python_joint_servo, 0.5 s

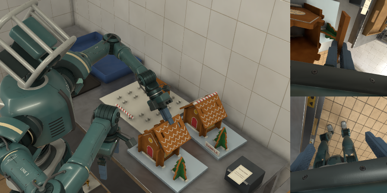R joints 104 38 -83 123 -72 97 -93, 336 -108 1170, 0 0 -100, 0 -100 0, 110. L joints 63 80 -72 124 -109 42 107, 471 258 1072, 59 -39 -71, 60 -37 71, 8. Torso joints 496. Base. Camera 634 -852 2061, -19 77 -61, 97 26 2
right.servo_j([1.818, 0.661, -1.449, 2.140, -1.257, 1.689, -1.631])
right.gripper.move(0.110)
left.servo_j([1.107, 1.395, -1.253, 2.168, -1.911, 0.733, 1.864])
left.gripper.move(0.008)
torso.move(0.496)
base.move(0.000, 0.000, 0.000)

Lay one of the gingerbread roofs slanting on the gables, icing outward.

right.servo_j([1.819, 0.661, -1.448, 2.140, -1.255, 1.690, -1.631])
left.servo_j([1.134, 1.419, -1.374, 2.190, -1.996, 0.655, 1.914])
